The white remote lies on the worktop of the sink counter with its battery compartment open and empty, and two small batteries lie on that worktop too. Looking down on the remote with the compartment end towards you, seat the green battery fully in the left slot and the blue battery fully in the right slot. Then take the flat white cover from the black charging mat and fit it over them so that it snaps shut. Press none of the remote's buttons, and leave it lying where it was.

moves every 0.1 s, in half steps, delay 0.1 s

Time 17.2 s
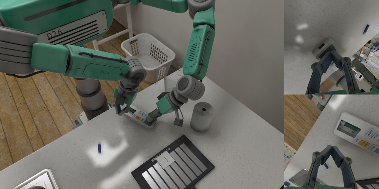C550 R465667363475596489592521468000e413568340 L498673362435575493440443444000e549596441

R432496411517440471500e374484410
R436498419517446475500
R443500429517452481500
R457498446513464487500
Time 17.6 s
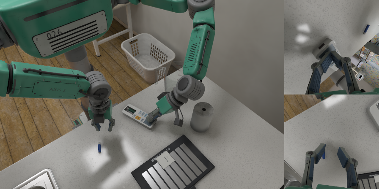C550 R450667344497600497599503512032e387566324 L498673362435576493440443444000e549596441

R470498461512476491500
R485500481506488496500
hold
hold
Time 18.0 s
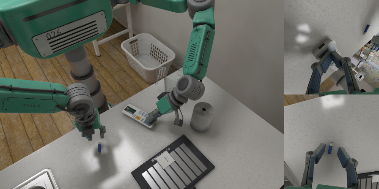C550 R447667341501600500598499520032e378568320 L498673362435576493440443444000e549596441

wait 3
R500498500
hold
hold
R500516502500498500500e504518494
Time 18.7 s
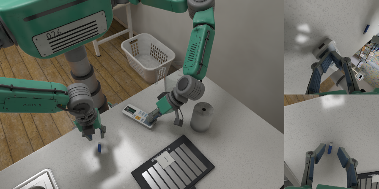C550 R448667341500600500598500519032e379567320 L498673362435576493440443444000e549596441

R498532502
R498542502500498500500
R498540500500498500500
R498536500
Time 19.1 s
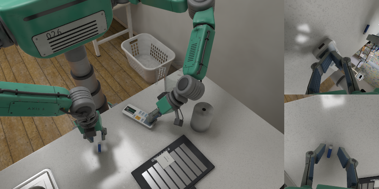C550 R448674341500600500598500521032e381572319 L498673362435576493440443444000e549596441

R500528500
R500516500
hold
hold
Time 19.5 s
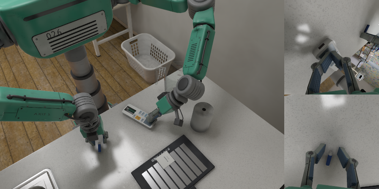C550 R448679341500600500598500521032e383574319 L498673362435576493440443444000e549596441

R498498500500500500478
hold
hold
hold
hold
